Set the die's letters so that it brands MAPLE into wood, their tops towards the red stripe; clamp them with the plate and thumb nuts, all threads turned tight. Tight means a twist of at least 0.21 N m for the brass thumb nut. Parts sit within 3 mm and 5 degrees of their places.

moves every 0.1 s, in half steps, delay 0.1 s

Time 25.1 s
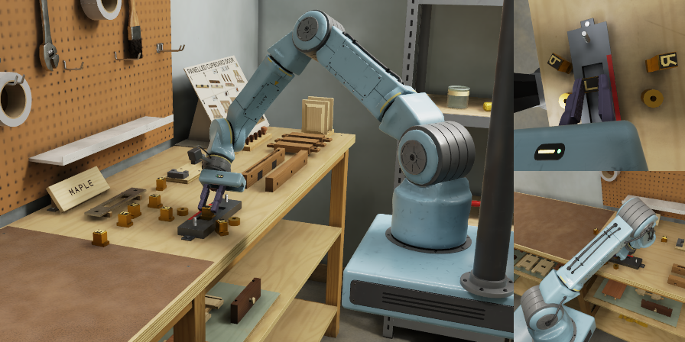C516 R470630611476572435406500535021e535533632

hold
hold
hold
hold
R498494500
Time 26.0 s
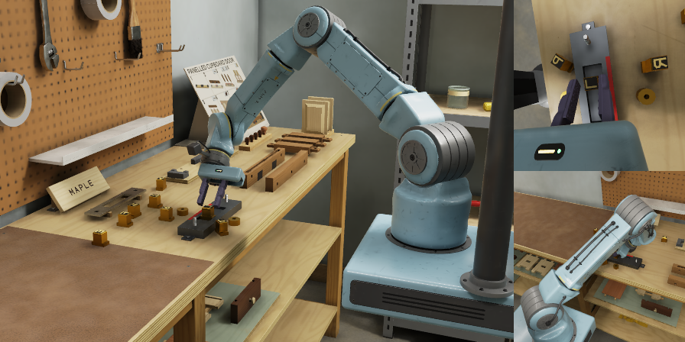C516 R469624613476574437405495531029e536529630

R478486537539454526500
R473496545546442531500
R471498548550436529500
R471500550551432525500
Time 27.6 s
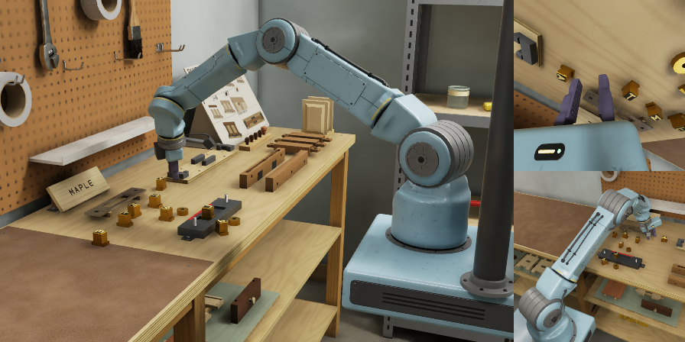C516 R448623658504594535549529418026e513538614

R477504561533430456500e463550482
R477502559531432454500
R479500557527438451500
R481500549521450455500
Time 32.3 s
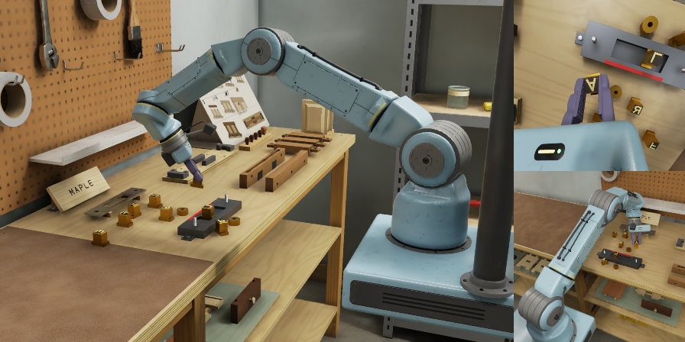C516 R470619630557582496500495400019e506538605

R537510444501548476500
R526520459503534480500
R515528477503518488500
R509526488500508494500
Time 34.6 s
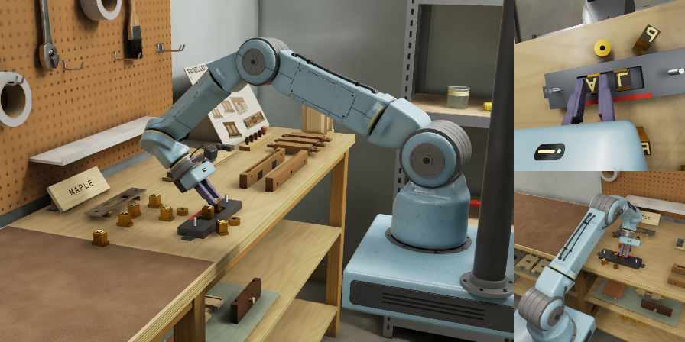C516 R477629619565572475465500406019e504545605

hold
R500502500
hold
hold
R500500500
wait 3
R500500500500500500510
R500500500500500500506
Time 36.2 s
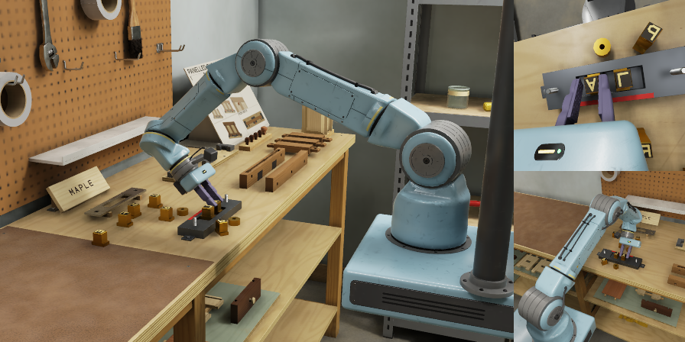C516 R477630618565572476465500406025e504544605

R490472493502504502500
R481464487506512506505
R454472469511532511500
R427488450517552515500
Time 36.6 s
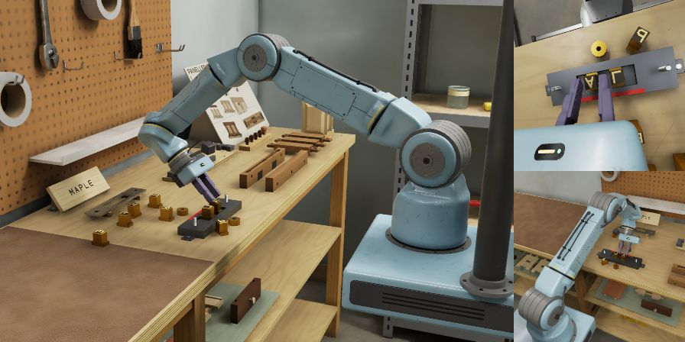C516 R474624616560575473458502409029e505540603

R409498441517564517500
R403500436515572519500
R399500436509576517500
R399500436501576512500
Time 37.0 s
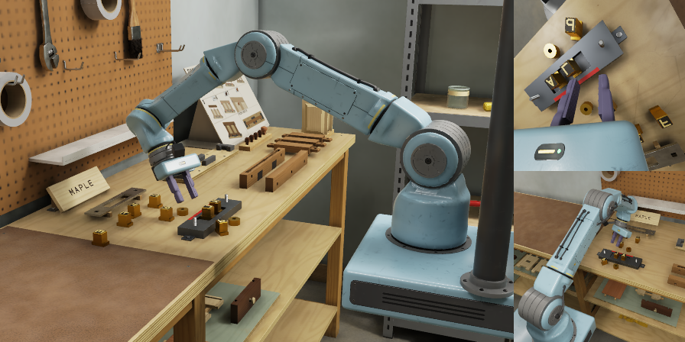C516 R454623603533585459419503441030e503539598

R403502438496576508500
R401500438490578507500
R405500439484574505500
R411500441478570503500
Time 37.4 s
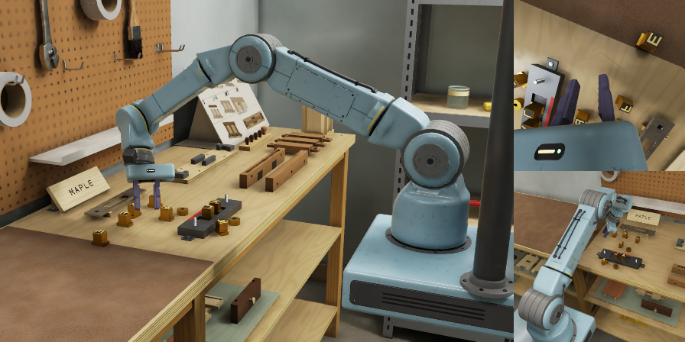C516 R435623591504585447401497487030e500541595

R423502450476560501500
R438502460478548501500
R459504474484532499500
R475506485490518499500
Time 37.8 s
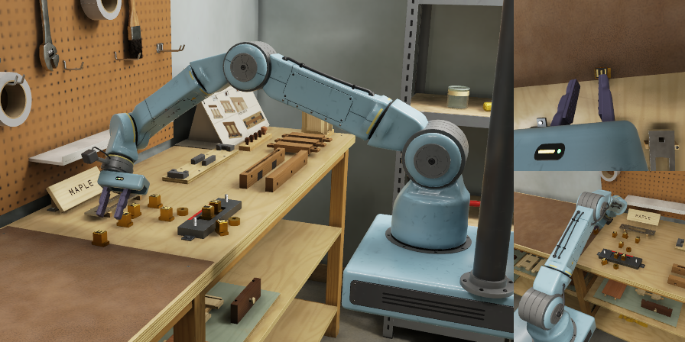C516 R417623579476574437406499535030e497546591

R488512493496508502500
R496516498
R500514500
R500508500
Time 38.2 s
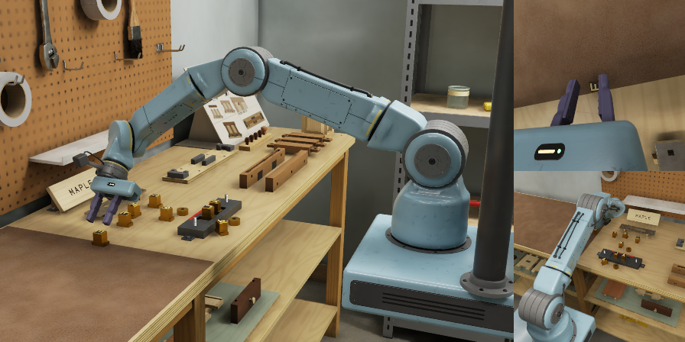C516 R414625577472572437408500540030e496548591

R500504500
hold
hold
hold
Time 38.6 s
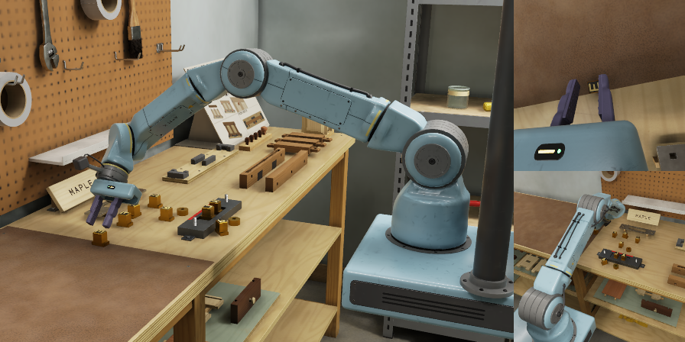C516 R414626577472572437408500540030e496548591

R500504500
R500508500
R498514500
R498520500
R500524500
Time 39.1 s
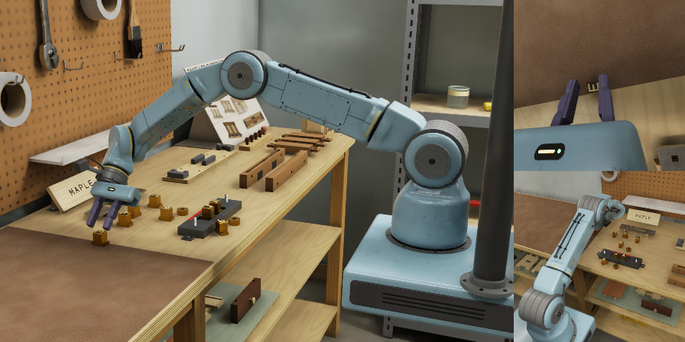C516 R414628577472572437408500540030e495550592

R500522500
R502516500
R502510500500500498482
R504504498
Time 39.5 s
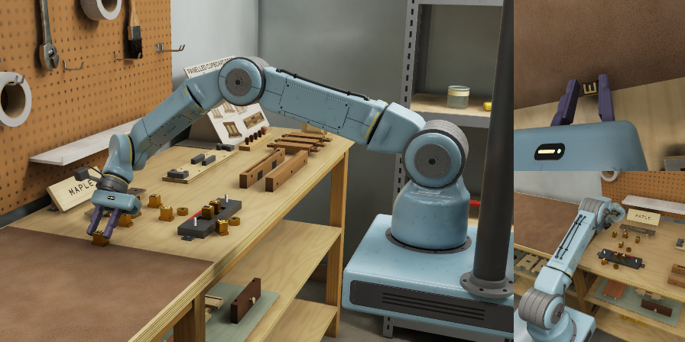C516 R414632577472572437408500540030e495553592

hold
hold
hold
hold
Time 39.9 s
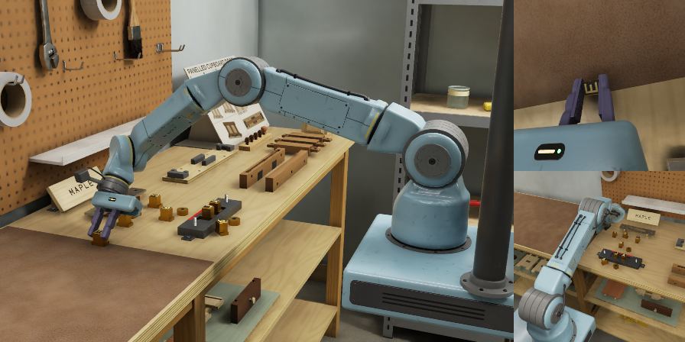C516 R415633577473572437408500540021e495552592

R500492500
R502480500
R504456502
R514438509
R541442522
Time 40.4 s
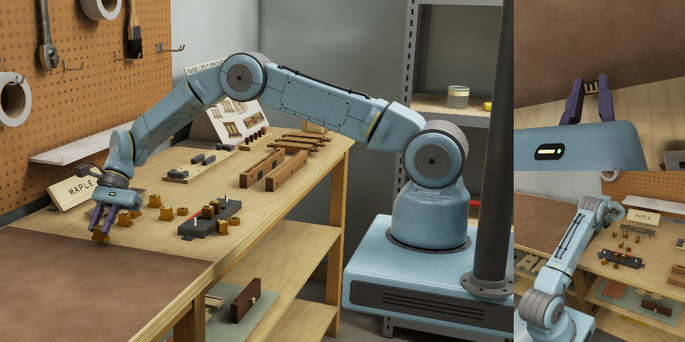C516 R415626577473572437408500540021e497546592

R572456538498498500500
R593478549498496500500
R607492556500496500500
R613498558500496500500
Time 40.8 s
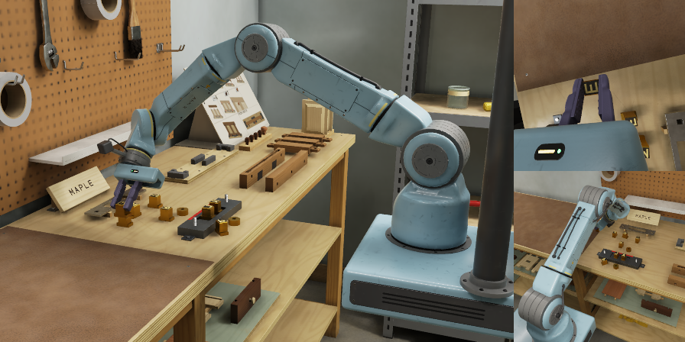C516 R432619586473572436408500539021e508531600

R611500556500496498500
R607500554500496498500
R601500552500496500500
R582510543500496500500
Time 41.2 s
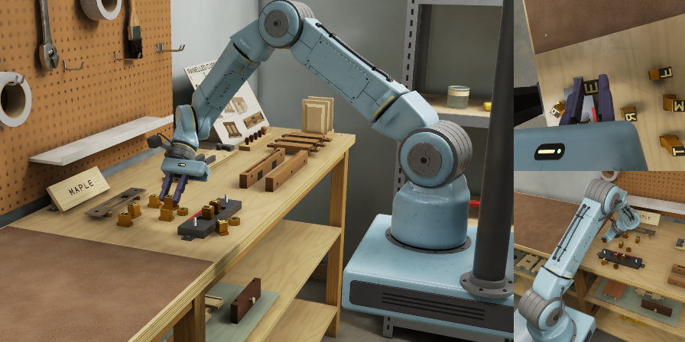C516 R456618598475572436407500537021e520522608

R558520529
R535526518
R518528509
R504520502
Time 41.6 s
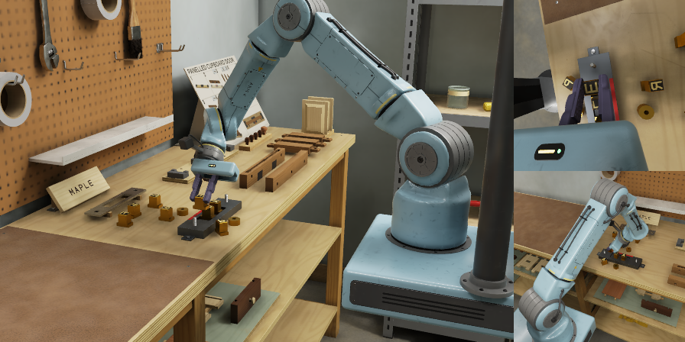C516 R467623604476572435407500536021e523523613

R502512500
hold
R500502500
hold
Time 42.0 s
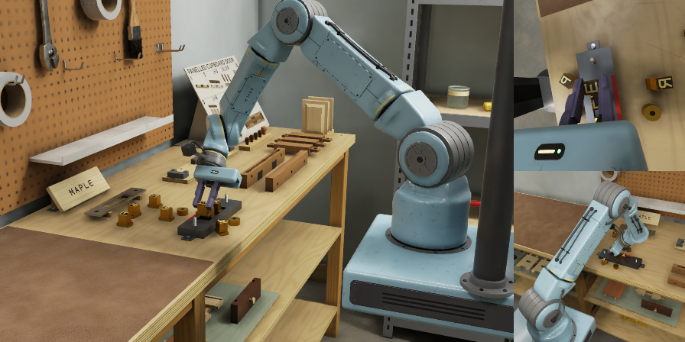C516 R468625604476572435407501536021e523524614

hold
R500500500
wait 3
R500500502
R500502504500498500500
R500504506
R500506508
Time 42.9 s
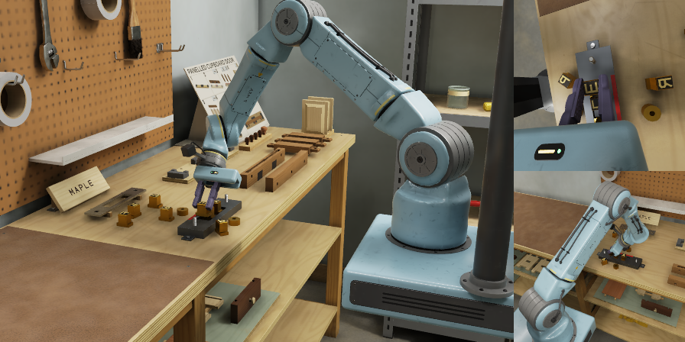C516 R468626604476572435406501535021e523524614

R502508506502500500500
R502510504
R500510500
R500510500
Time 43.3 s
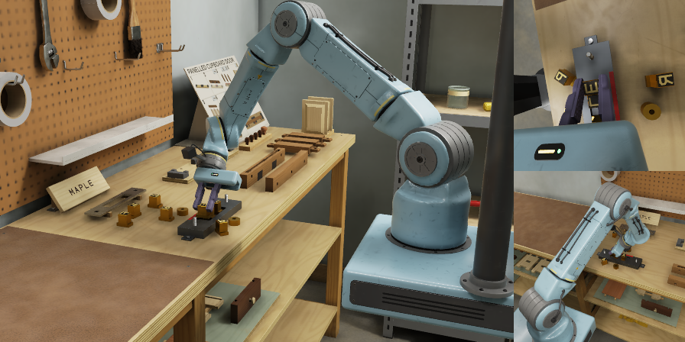C516 R468628606476573436406500535021e522526615

R500510500
R500508500
hold
hold
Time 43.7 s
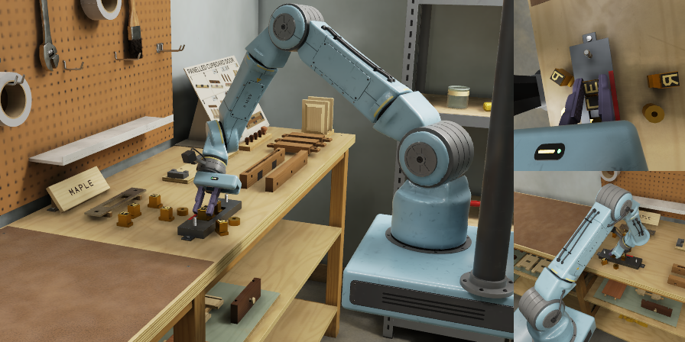C516 R468630606476573436406500535021e521527615

R500500500500500500510
R500500500500500500508
hold
hold
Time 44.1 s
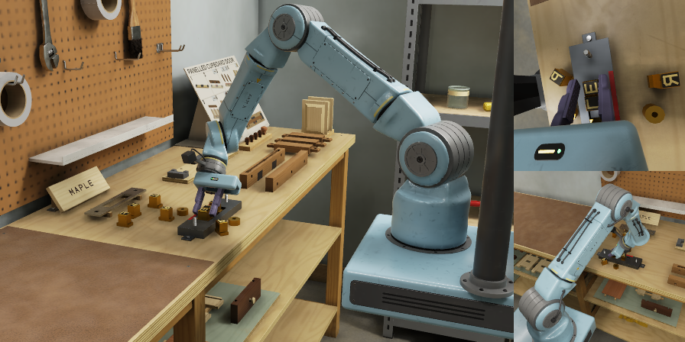C516 R468630606476573436406500535029e521527615

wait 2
R500492500
R498484502
R494472504502504498500
R486466507504512494500
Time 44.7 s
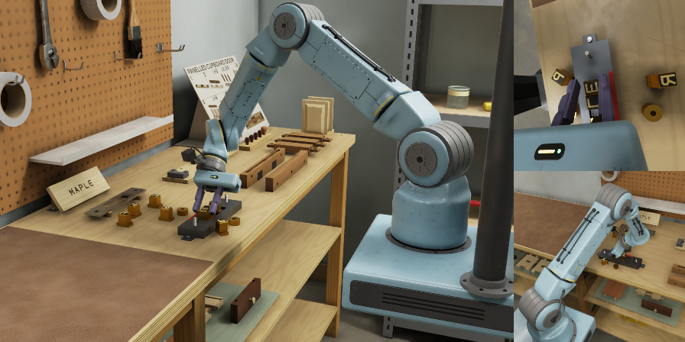C516 R467627606476573436406500535029e522525614

R471474514511532489500
R457490524517550481500
R446498527519564481500e479480443
R442500531521572485500e477482441
